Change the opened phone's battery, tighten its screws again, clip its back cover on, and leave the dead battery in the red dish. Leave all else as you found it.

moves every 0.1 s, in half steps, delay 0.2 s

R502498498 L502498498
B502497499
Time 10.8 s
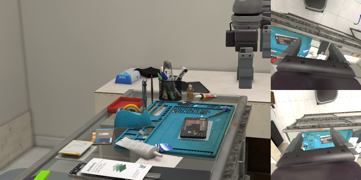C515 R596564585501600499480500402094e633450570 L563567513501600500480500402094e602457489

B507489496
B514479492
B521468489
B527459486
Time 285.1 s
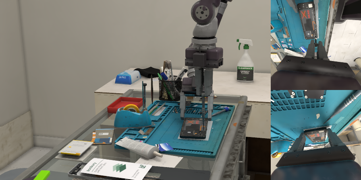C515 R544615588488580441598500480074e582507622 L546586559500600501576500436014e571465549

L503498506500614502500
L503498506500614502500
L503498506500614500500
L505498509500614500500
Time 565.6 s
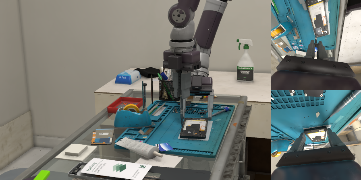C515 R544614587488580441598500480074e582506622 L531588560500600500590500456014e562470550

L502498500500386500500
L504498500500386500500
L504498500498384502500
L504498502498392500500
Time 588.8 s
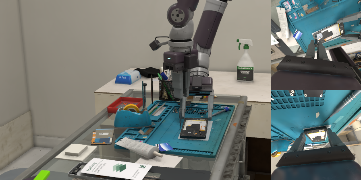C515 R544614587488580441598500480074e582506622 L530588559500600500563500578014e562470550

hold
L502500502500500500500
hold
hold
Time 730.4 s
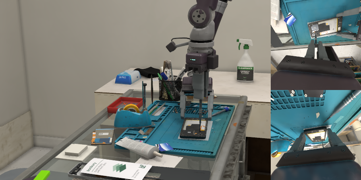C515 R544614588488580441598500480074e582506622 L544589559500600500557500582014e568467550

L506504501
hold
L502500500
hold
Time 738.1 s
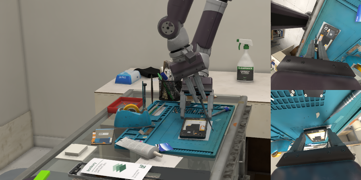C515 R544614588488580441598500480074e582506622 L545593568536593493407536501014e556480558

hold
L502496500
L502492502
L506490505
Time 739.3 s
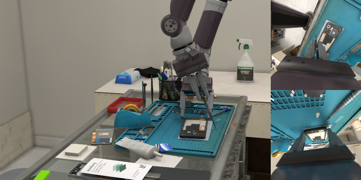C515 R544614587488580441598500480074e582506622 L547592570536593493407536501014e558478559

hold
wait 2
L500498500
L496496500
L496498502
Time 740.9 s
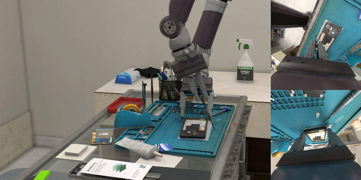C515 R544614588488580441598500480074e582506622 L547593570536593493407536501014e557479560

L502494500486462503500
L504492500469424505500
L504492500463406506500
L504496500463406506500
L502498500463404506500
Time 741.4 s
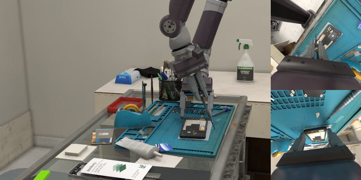C515 R544614587488580441598500480074e582506622 L547592570536593493412531464014e557479560

L502498500463404506500
L502498500463404508500
L502498500463406508500
L502498500463404508500
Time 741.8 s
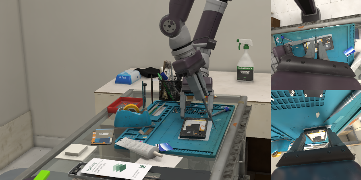C515 R544614588488580441598500480074e582506622 L547592570537593493457510410014e557479560

L504498500463404506500
L504498500463404506500
L502498500463404508500
L502498500463404508500
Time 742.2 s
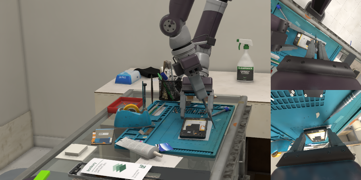C515 R544614588488580441598500480074e582506622 L547592570537593493524483404014e557479560

L504498500465410506500
L504500500477442504500
L502502500492478503500
hold
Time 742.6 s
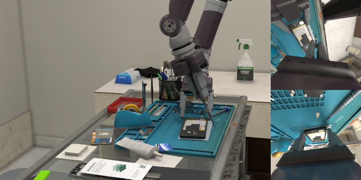C515 R544614588488580441598500480074e582506622 L547592570537593493576466445014e557478560

hold
L502498500500500500500
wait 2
L502500498
L502502498
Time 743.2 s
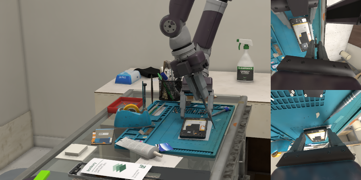C515 R544614588488580441598500480074e582506622 L547592570536593493579465449014e557479560

L504504498
hold
hold
L502500500
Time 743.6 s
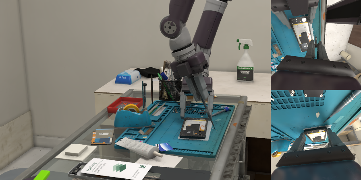C515 R544614588488580441598500480074e582506622 L547593570536593493579465449014e557479560

hold
hold
hold
hold
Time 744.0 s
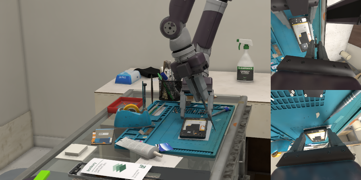C515 R544614588488580441598500480074e582506622 L547593570536593493579465449014e557479560

hold
L504496500
hold
L502494500
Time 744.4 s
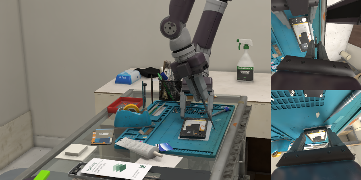C515 R544614588488580441598500480074e582506622 L547593570536593493579465449014e557479560

hold
L502494500
hold
L502494500
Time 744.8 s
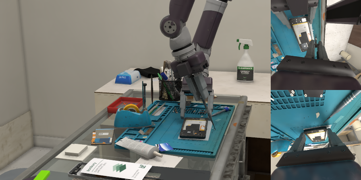C515 R544614588488580441598500480074e582506622 L547593570536593493579465449014e557479560

L502492500
L502492500
hold
hold
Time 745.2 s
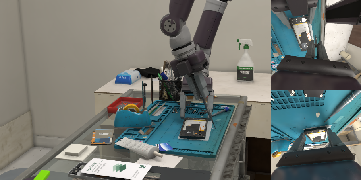C515 R544614588488580441598500480074e582506622 L547592570536593493579465449014e557478560

hold
hold
hold
L502488498497490506500
L502478496495482510500
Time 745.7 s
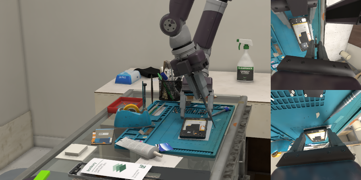C515 R544614588488580441598500480074e582506622 L547591570536593493579465449014e557478560

L500474496493474511500
L496474496491468513500
L486482495490458515500
L478490496488448517500
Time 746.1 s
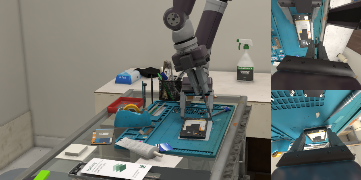C515 R544614588488580441598500480074e582506622 L546587569530595494589470465014e561472558

L476496496488444517500
L474496495490444517500
L475496493490442515500
L475496493492442515500
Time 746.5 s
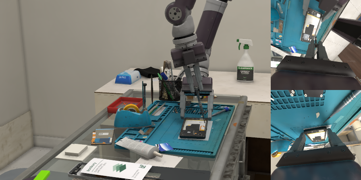C515 R544614588488580441598500480074e582506622 L541586568520598496598480505014e562470556

L474496495494440515500
L476496496494442515500
L476494496496442516500
L476494496498442516500
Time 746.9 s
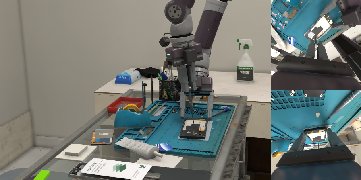C515 R544614587488580441598500480074e582506622 L534585567510600498586493551014e563469554

L478496496499446514500
L480500496499454512500
L486508497501470508500
L494516497502482504500
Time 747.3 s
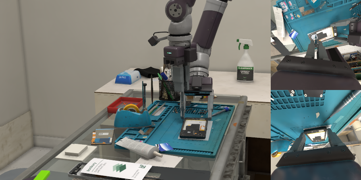C515 R544614587488580441598500480074e582506622 L530585566502600499565499576014e563469553

L500518500
L500516500
L502510500
hold
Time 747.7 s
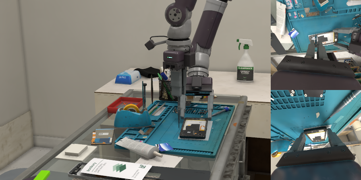C515 R544614587488580441598500480074e582506622 L529589566500600500558500581014e561471554

L504498500500498502500
hold
L502498500500500500500
hold
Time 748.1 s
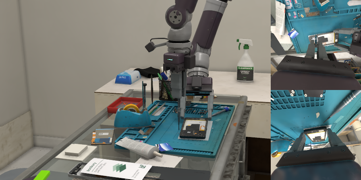C515 R544614587488580441598500480074e582506622 L529589566499600500557500582014e561471554

hold
hold
L502500502
hold
L504502502
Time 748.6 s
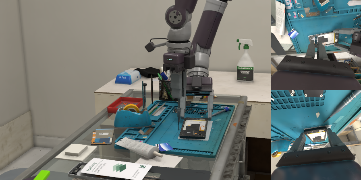C515 R544614587488580441598500480074e582506622 L529590566500600500558500582014e561472554

L504502500
L502502500
hold
hold
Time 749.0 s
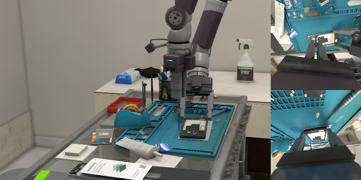C515 R544614588488580441598500480074e582506622 L529590566500600500558500582014e561472554

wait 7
L504500500
hold
hold
hold
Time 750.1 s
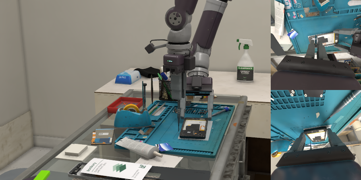C515 R544614587488580441598500480074e582506622 L529591566500600500558500582014e561472554

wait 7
L502500498
hold
hold
hold
hold
hold
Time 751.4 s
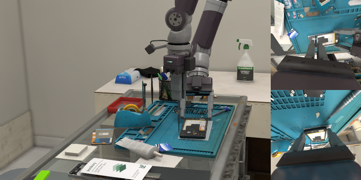C515 R544614587488580441598500480074e582506622 L529591566500600500558500582014e560473554

L502496500
hold
L502494500
L502494502
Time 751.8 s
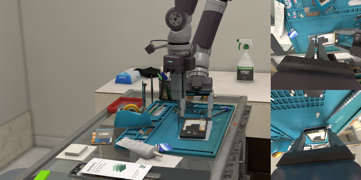C515 R544614588488580441598500480074e582506622 L529591566500600500558500582014e560472554

hold
hold
hold
L500498500500538500500
L498500500500578500500
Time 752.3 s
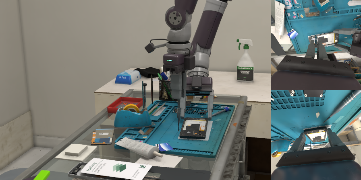C515 R544614587488580441598500480074e582506622 L529590566500600500558500582014e561472554

L496500502500594502500
L498498502500594502500
L498496502498594500500
L498498502498596500500
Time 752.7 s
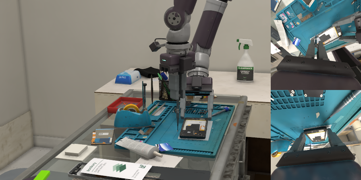C515 R544614587488580441598500480074e582506622 L528591566499600500591501541014e560472554

L496498502500596500500
L498498502500596500500
L498498502500594500500
L498498502498596500500
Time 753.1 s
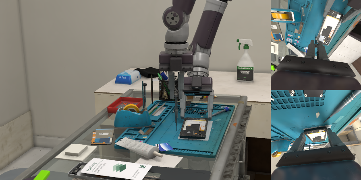C515 R544614588488580441598500480074e582506622 L526590567499600500596501473014e560473554

L498498500498596500500
L498498502500596500500
L496498502500596502500
L496498502500596502500
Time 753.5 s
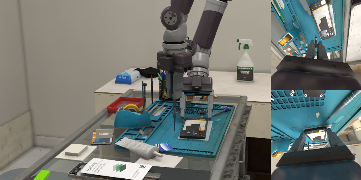C515 R544614587488580441598500480074e582506622 L526590567500600500557500418014e559473554

L500498500498596500500
L502498500498596500500
L502498500498596500500
L502498500500590500500
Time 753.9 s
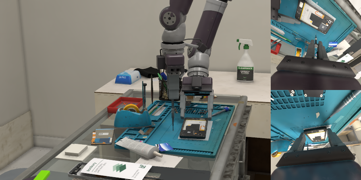C515 R544614587488580441598500480074e582506622 L525590567500600500491500400014e559474554

L502498500500556500500
L504498500500522502500
L504498500
L502498500500500500500
